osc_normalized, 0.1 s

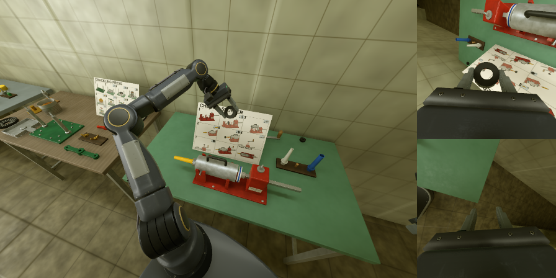R 436 -386 293, 33 -29 -90, 62 -65 44, 44. L 551 255 344, 26 -59 -76, -33 69 -64, 55. Base. Head 33 46. Camera 41 45 732, 58 37 -72, 54 -84 0

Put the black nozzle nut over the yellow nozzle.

[-0.001, 0.004, 0.002, 0.000, 0.000, 0.000, 0.19, 0.000, 0.004, -0.001, 0.000, 0.000, 0.000, 0.17, -0.072, 0.142, 0.052, 0.000, 0.000]
